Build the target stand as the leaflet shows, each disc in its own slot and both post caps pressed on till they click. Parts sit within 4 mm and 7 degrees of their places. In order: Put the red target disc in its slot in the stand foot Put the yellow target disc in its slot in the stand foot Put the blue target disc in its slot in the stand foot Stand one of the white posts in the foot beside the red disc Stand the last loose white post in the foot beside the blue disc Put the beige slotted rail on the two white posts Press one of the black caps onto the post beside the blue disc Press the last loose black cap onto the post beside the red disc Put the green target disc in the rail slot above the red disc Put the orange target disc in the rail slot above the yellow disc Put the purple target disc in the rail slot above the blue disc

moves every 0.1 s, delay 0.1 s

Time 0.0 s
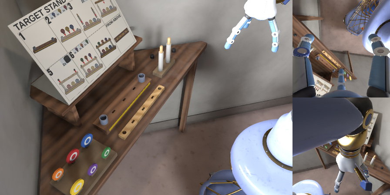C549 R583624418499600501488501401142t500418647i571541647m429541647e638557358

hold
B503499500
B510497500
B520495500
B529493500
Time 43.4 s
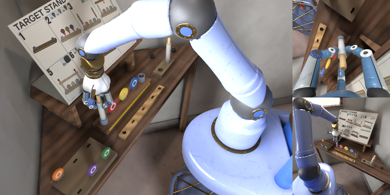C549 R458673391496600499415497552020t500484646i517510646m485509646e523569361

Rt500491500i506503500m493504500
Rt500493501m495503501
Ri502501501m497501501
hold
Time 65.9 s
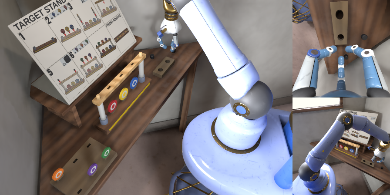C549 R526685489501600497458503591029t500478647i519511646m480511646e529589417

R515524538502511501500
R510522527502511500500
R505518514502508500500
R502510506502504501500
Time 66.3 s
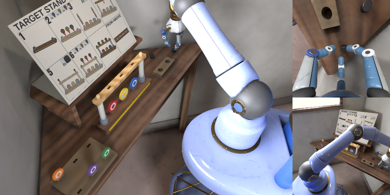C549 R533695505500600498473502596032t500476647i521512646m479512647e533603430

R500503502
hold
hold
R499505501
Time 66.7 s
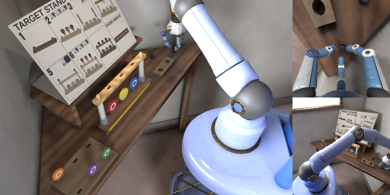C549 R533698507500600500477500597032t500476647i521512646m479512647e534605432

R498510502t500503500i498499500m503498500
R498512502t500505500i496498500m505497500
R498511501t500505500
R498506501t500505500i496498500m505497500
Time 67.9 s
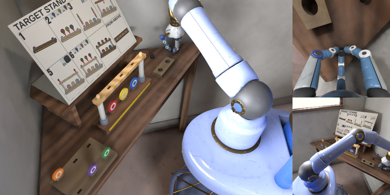C549 R532704507499600500477500597014t500486646i514508646m488507646e534609433

R498490497500498500500t500527482m533480471
R495481493500495500500t500522487i472484479m528483478
R489473484500492500500t500519489i475486483m525485482
R483469475500490500500e486471476
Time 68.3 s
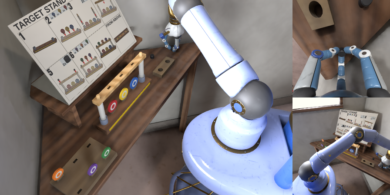C549 R531699506499600500473500596013t500486646i514508646m488507646e533605431

R479468470500490499500t500520488i474485481m526484480e486469471
R478468468499490499500t500523486i471483478m530482476e490469470
R478469467499489500500t500526483i468481474m532481472
R478469467499488500500t500527482i467481472m534480470
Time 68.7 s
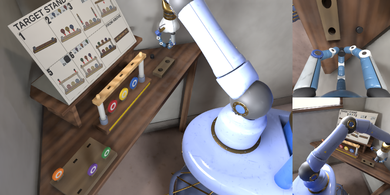C549 R523686494500600501459499591014t500486646i514508646m488507646e528591419

R477469467499488499500
R477469467499488499500
R477469468499488500500
R477469468499487500500
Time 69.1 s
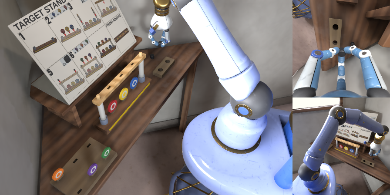C549 R513672479500600501442499582013t500486645i514508645m488507646e528578405

R477469467499487499500
R477469466499488499500
R477471466499488500500
R476473466499488500500
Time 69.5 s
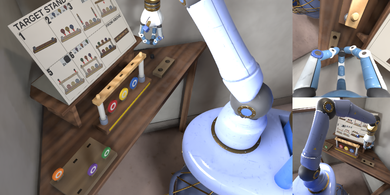C549 R503658464500600501428499569013t500486645i514508645m488507646e531569392

R478483469499488500500
R481494473499488500500
R488508483499492500500t500524485i469482475m531481474
R495517493t500519489i475486482m525484481
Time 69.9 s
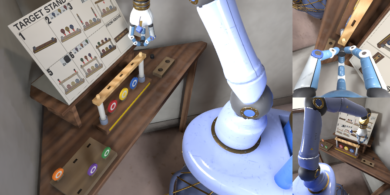C549 R494651450500600501416499555013t500486645i514508645m488507646e534564383

R499513498i475486483m525485482
hold
R500500500500500500500
hold
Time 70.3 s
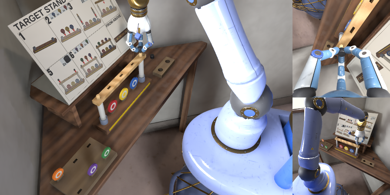C549 R492656448500600500415500552014t500486645i514508646m488507646e533565383

hold
R501500500
R501501501e497502498
R501503501
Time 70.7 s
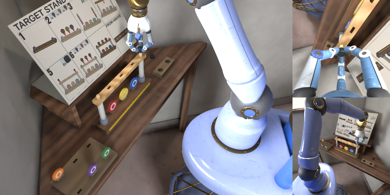C549 R493656448500600500415500552014t500486645i514508646m488507646e533565384

R500504500
R500505500
R500506500
R500506500
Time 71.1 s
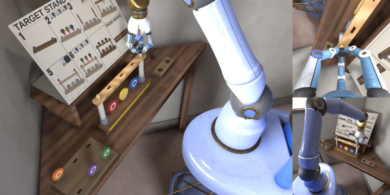C549 R493658449500600500415500552014t500486645i514508646m488507646e531566383

R500505500
R500504500
R500505500
R500505500
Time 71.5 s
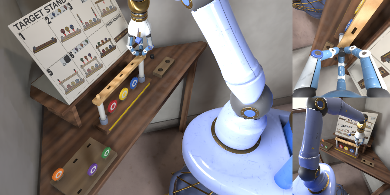C549 R493660449500600500415500552014t500486645i514508646m488507646e531567384

R500505500
hold
Rt500520489i473485481m527484480
Rt500523486i470483477m530482476
Rt500525484i468482473m532481472
Rt500521488i473485481m527484480
Rt500507497i490494495m510494495
R501500500t500499500i501500500m500501500
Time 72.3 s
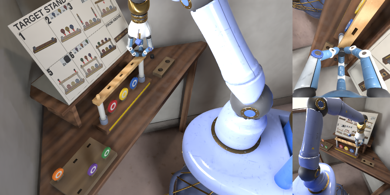C549 R493662449500600500415500552013t500486646i514508645m488507646e530567384

Rt500499500i501501500m499501500
R500501500t500498500i501501500m499501500
Rt500498500i501501500m498501500
R500498500t500494500i505503500m494503500
R501488500t500493500i506503500m493504500
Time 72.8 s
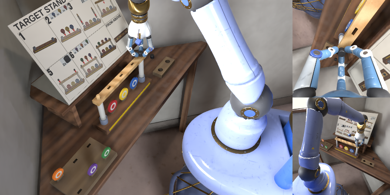C549 R493662449500600500415500552019t500483646i516510646m486509647e530567384

R501478504t500495500i504502500m494503500
R504474518m497501500
R509476533
R513485544
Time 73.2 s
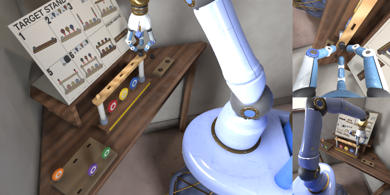C549 R494654452500600500415500552032t500476646i521512646m479512647e532566385

R514495548
R513503549
R514510548
R513520544
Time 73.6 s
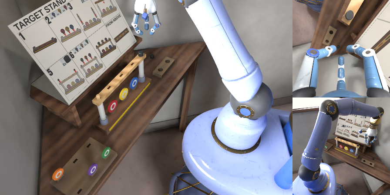C549 R499650472500600499415501552032t500476646i521512646m479512647e529574399

R511531538501500500500
R508540529
R506546522
R504548515e493523516
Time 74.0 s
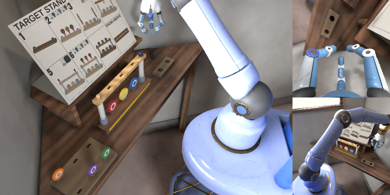C549 R504663489501600499415501552032t500476646i521512646m479512647e528586414

R503551510e492523513
R502552506e493522511
R501549504e494521510
R500540502
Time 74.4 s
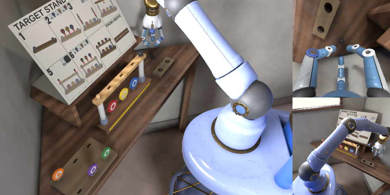C549 R505685494500600499415501552032t500476646i521512646m479512647e525597421

R500529500
R500514499
R500504500
R500500500
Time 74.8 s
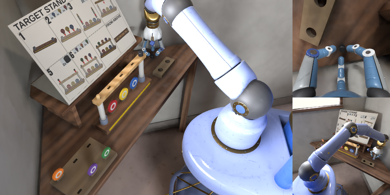C549 R505698495500600500415500552032t500476646i521512646m479512647e524602423

hold
R500500500
R499505500
R499510501t500502500i499499500m502499500
R499512502t500504500i497498500m504498500
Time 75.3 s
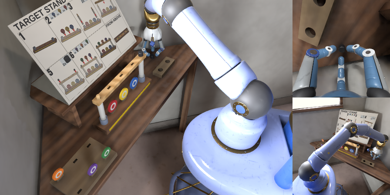C549 R505699495500600500415500552032t500476646i521512646m479512647e524603423

R498511501m504498500
R499506500t500504500i497498500m504498500
R500502500t500504500i497498500m504498500
R500500500t500504500i497498500m504498500
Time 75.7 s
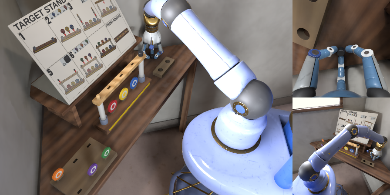C549 R504704495500600500415500552024t500480646i518510646m483510647e523606425

Rt500504500i497498500m504498500
Rt500504500i497498500m504497500
Rt500504499i495497498m506496497
Rt500515492i481489488m520488487
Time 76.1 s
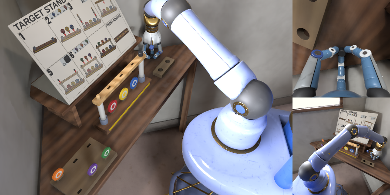C549 R504704496500600500415500552017t500484647i516509647m486508647e523606425

Rt500525484i469482476m531482474
R500498499t500528481i466481472m534481470
R502489495m533481471
R504480488t500526483
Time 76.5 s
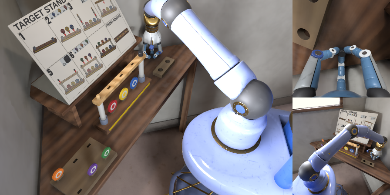C549 R505703495500600500415500553013t500487645i514508645m488508646e523606424

R509478473
R514480459t500525483
R516483451
R516486450e504463465
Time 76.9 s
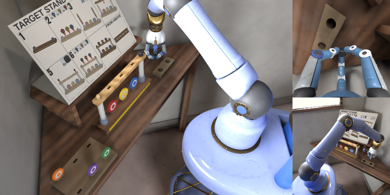C549 R509694481500600501415499552013t500487645i514508645m488508646e524591415

R512487450
R506485449
R499483450
R492481451
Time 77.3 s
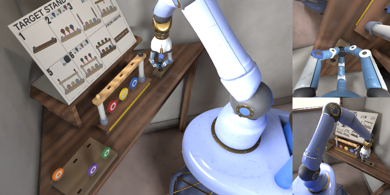C549 R514688459499600501415499552013t500487645i514508645m488508646e528575400

R484479453
R479478455
R474477459
R471477462
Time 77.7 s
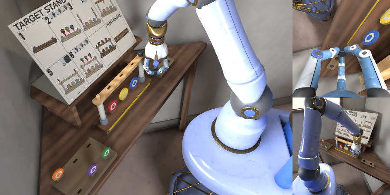C549 R507678439500600501415499552013t500487645i514508645m488508646e533565383

R468477462
R467477463
R466478465
R466479466
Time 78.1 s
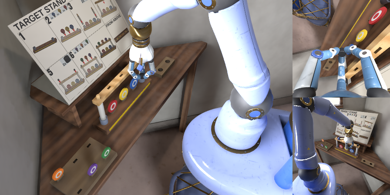C549 R493668422500600501415500552013t500487645i514508645m488508646e537561372

R465480467e497501483
R463481467
R461482468
R461483469
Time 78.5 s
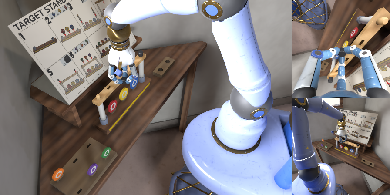C549 R477659407500600500415500553013t500487645i514508645m488508646e537561365

R460485469
R461489471
R471499479
R483508487
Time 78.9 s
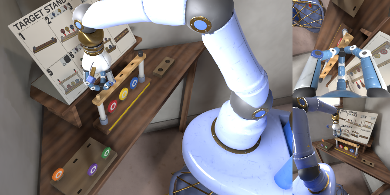C549 R460653393501600500415501552013t500487645i514508645m488508646e530564360

R492507494
hold
hold
hold
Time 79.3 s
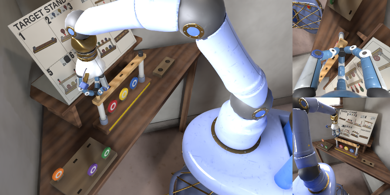C549 R457656391500600500415500552013t500487645i514508645m488508646e526567358

hold
R501500500
R502501499
R502503499
R501505500
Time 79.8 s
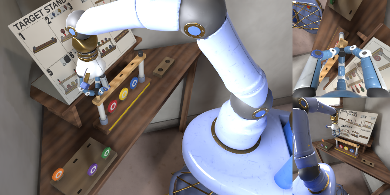C549 R457656391500600500415500552013t500487645i514508645m488508646e527566358

R500505500
R500505500t500524484i466482472m532480472
R500505500
R500505500
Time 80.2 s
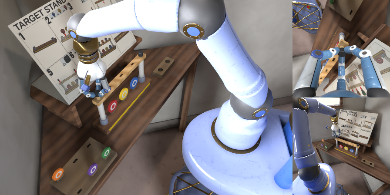C549 R458658390500600500415500552013t500487645i514508645m488508646e526567358

R500505500
R501505500
R500505500
R500505500
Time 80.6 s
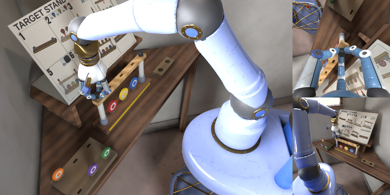C549 R458661390500600500415500552013t500487645i514509645m488507646e526567358

hold
hold
R500501500
hold
Rt500519489i474485481m526485481
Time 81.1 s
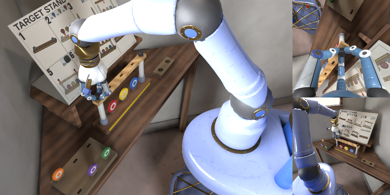C549 R458662391500600500415500552013t500487645i514509645m488507646e525568358

Rt500507497i490494495m510494495
Rt500499500i500500501m500500501
Rt500499500i501501500m499501500
Rt500499500i501501500m499501500
R500501500t500498499i501501499m499501499
Rt500495500i504503500m494503500
Rt500492500i506503500m493504500
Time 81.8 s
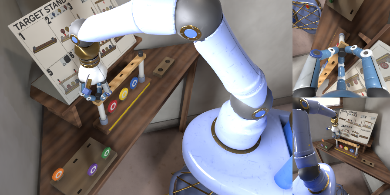C549 R458662390500600500415500552019t500483645i516510646m485509646e525568358

Rt500494501m494503500
Ri502501501
Rt500499501i500500501m499500500
hold
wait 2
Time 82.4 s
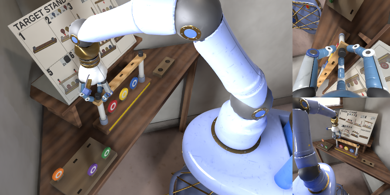C549 R458662390500600500415500552032t500476647i521512647m479512646e525568358

R500497500
R500487499
R501479496
R503484480
R504496464
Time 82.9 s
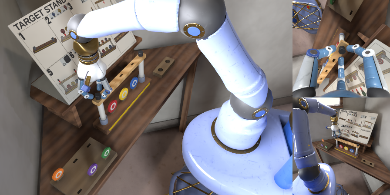C549 R458657390500600500415500552032t500476647i521512647m479512646e527566358

R505511456
R506523456t500503500i498498500m502499500
R506529458t500503499i496497499m503499499
R505532460500500500500t500513495i484491492m515492493e497505480
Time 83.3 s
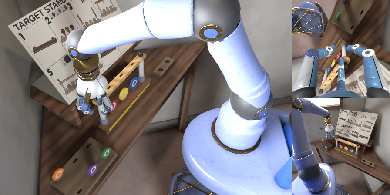C549 R460661372500600500415500552031t500477647i521512647m479512646e531564352

R505536464t500501500i498499500m502499500
R504539470t500507497i491495496m509495496
R503535482t500495503i507504504m494503504
R502527493m496502503
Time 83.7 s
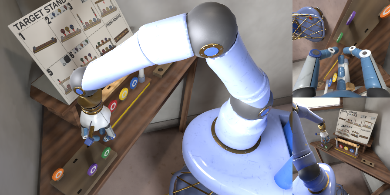C549 R463677356500600500415500553016t500483645i513507644m486508644e528568344

R501515498
hold
R500500500t500499500
hold
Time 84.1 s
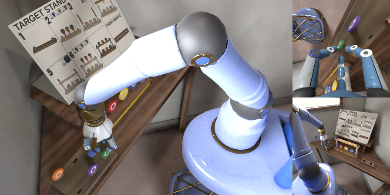C549 R463684354500600500415500552024t500480647i518510647m483510647e525571343

R500501500
R500507500
R500515500t500503500i498499500m503498500
R500517500t500505500i496497500m505497500
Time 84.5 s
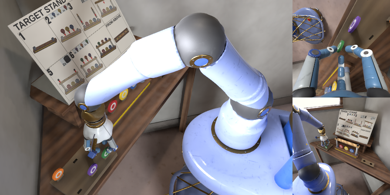C549 R463687354500600500415500552025t500480647i518510647m483510647e524571343

R501515501t500505500
R501509500t500505500i496497500m505497500
R500503500t500505500i495498500m505497500
Rt500505500i495498500m505497500
